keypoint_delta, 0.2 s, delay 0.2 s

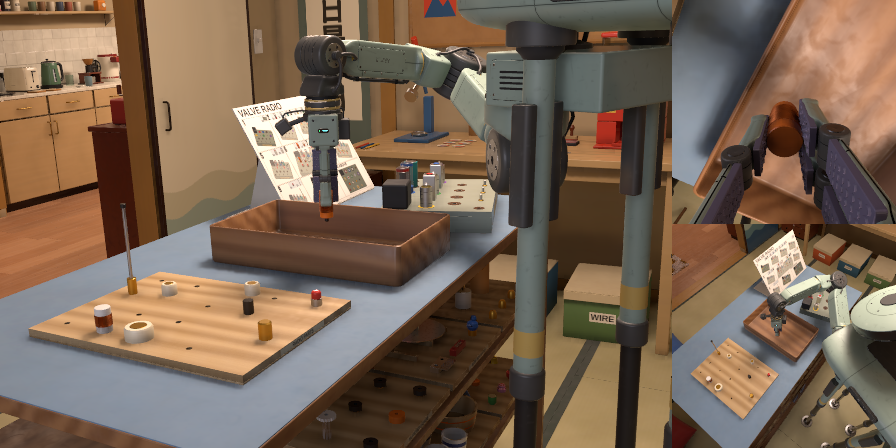R -31 293 1350, -1 100 0, -2 0 100, 22. Base. Camera 439, -1 25 97, 100 4 0

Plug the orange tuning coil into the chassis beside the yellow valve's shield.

R570494574501501522502501479 B500500500
